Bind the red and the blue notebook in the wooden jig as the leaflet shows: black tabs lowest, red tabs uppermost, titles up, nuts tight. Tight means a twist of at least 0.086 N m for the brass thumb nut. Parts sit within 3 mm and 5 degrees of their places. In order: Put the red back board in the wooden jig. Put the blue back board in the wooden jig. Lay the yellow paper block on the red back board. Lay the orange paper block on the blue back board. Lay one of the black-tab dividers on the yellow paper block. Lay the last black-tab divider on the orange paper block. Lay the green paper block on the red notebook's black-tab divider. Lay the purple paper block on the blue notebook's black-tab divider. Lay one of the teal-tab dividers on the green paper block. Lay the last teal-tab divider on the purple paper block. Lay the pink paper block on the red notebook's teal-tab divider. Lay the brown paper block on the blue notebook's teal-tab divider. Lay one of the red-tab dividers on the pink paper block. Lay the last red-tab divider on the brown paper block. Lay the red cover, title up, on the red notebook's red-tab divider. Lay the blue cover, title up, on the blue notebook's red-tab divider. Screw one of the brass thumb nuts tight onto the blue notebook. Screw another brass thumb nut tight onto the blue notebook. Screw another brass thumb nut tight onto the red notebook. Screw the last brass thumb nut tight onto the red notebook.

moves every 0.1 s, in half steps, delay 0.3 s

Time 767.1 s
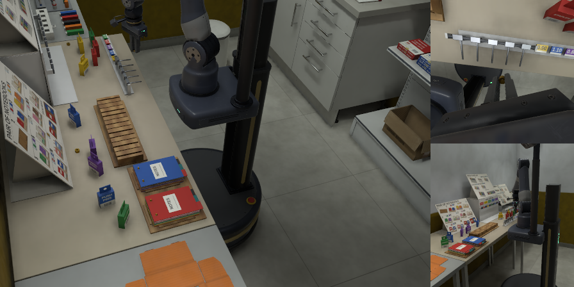C543 R438767674500600501423499563014e487646647

R528492410498418499500
R528496402498418499500
R527498395497418501500
R524498393497420501500
R523500390498422499500
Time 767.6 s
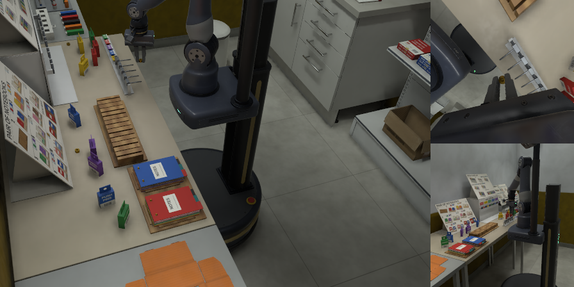C543 R447764647500600501402500482014e503643636

R523504390497426498500
R520506391497430498500
R517506389498434499500
R516508386498436499500
R516510386497438498500
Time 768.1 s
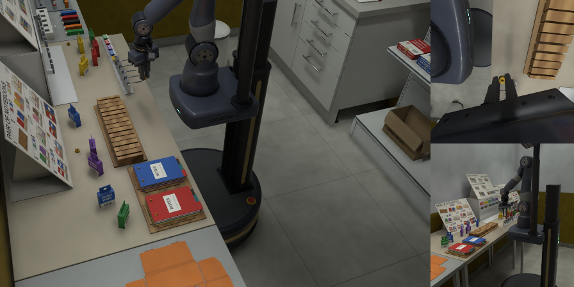C543 R453764621500600501432500426014e508643636

R513510387497442498500
R512512389498446499500
R511512388497448501500
R510514385497448501500
R509514387498450499500
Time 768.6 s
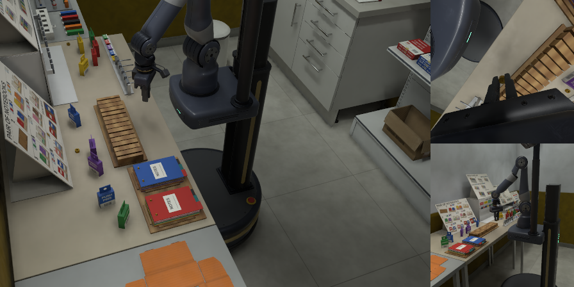C543 R458767588500600501489501401014e497644626

R509516387498450499500
R510516385498450499500
R510516389498452499500
R511516388498452499500
R511514388498452499500
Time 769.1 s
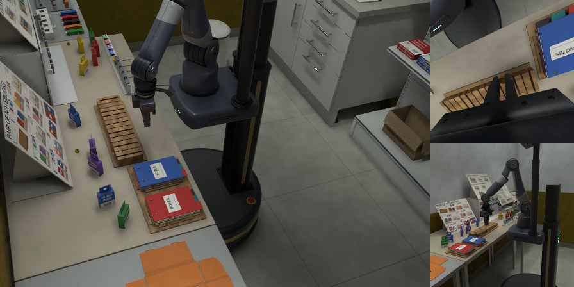C543 R461771557499600501537501407014e490650606

R509514387498450499500
R508514393498452499500
R509516398498456499500
R509514422498466499500
R506514447498476499500
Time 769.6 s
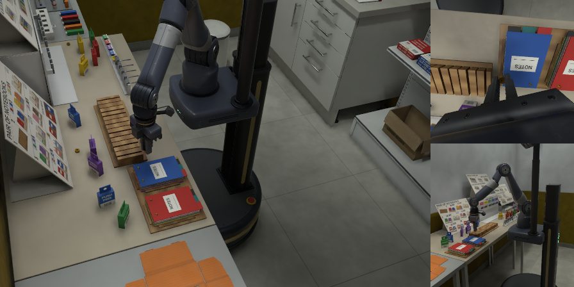C543 R465775527500600501575501433014e487660586

R503508476
hold
hold
hold
R499498502
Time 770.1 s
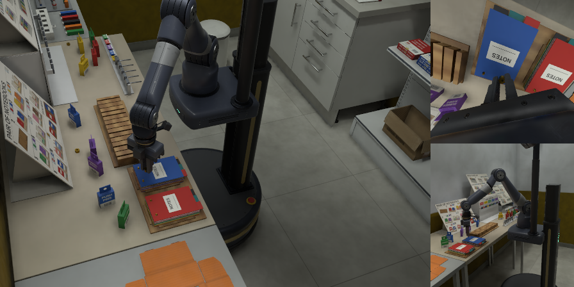C543 R466778514500600500586500449014e487667577

hold
hold
R501496503
hold
hold
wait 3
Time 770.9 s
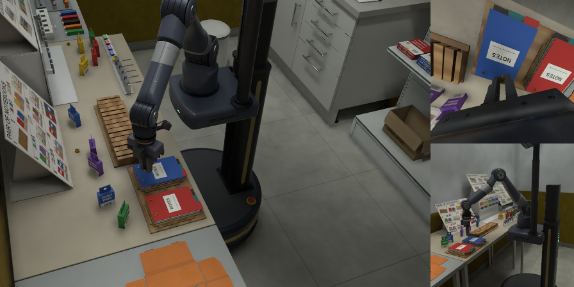C543 R466778514500600500586500448014e487667577

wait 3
R495506492
R490516482
R487520478
R490520482
R493516489
R498512496
R500512500
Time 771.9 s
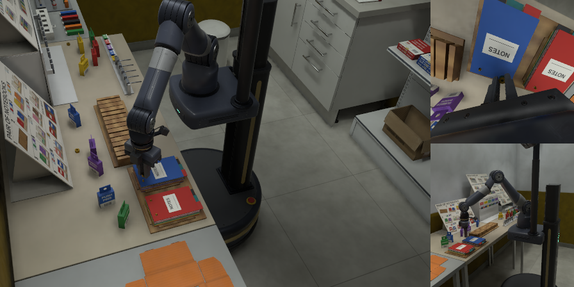C543 R464782510500600500586500448014e485671573

R502510501499498502500
hold
hold
R499498502
hold
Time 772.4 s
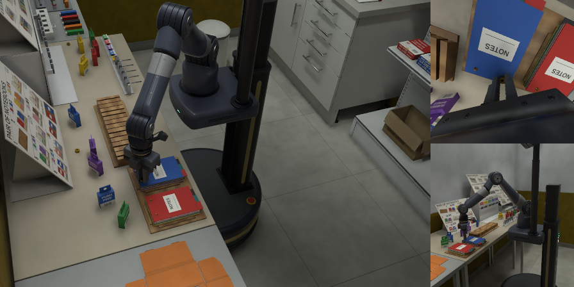C543 R464785509500600500586500449014e485673572

hold
R501498503500550500500
R501498503500600500500
R501498503500618500500
R501498503502620501500
R501498503502618501500
R501498503500620500500
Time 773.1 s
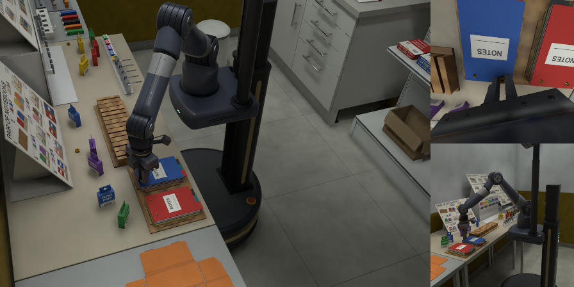C543 R463785509500600500553500415014e485673572

R501498503502620501500
R501498503502622501500
R501498503502622501500
R501498503502620501500
R501498503502618501500
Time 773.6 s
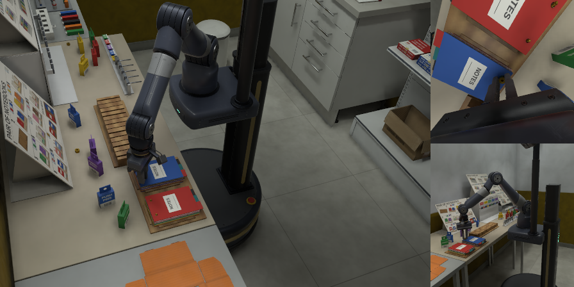C543 R463785509500600500447500415014e485673571

R501498503500620500500
R501498503499620502500
R501498503501620503500
R502498501502620501500
R501500503500620500500
